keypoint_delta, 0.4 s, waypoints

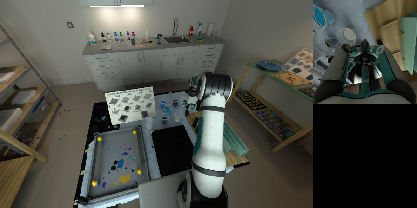R 266 716 687, 0 100 0, 42 0 -91, 19, tips 0 -18 146, 17 -5 146, 9 14 145, -9 15 145, -16 -5 145. Base. Camera 915, 0 70 72, 100 0 0

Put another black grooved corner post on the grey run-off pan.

R411490480498500483498500517t500524484i466509473m484471476r517472477l531509476 B500500500
